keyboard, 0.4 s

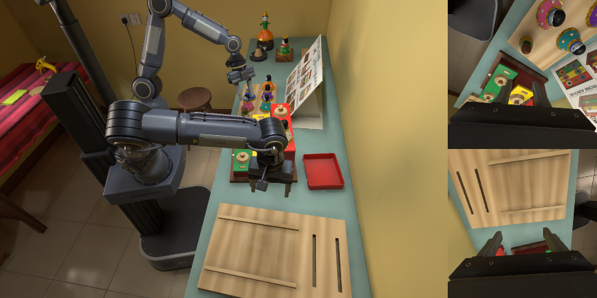R 58 648 434, 0 100 1, -97 0 25, 86. L 18 682 961, 17 93 -34, 90 0 44, 42. Base. Camera 1670, -9 72 69, 99 12 0

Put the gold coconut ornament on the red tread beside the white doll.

L> a18 f39 w49 i1 e3 j1
